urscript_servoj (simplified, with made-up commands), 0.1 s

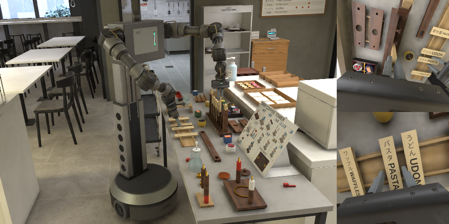R joints 55 -1 -118 84 -38 -41 -71, 359 62 29, 20 26 -94, 79 -61 0, 48. L joints 92 22 -126 81 -56 7 -68, 574 240 219, 0 0 -100, -62 -78 0, 8. Torso joints 928. Base. Camera 1722 -1397 855, -66 66 -35, 71 70 -3
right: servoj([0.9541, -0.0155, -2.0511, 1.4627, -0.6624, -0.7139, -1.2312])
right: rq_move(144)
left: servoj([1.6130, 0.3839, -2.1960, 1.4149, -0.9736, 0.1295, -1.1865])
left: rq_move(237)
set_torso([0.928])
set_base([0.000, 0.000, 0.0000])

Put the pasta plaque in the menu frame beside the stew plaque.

right: servoj([0.9471, -0.0171, -2.0617, 1.4459, -0.6361, -0.7096, -1.2490])
right: rq_move(237)
left: servoj([1.5328, 0.3598, -2.2101, 1.3398, -0.9236, 0.1025, -1.2177])
left: rq_move(255)
set_base([0.000, 0.000, -0.0002])
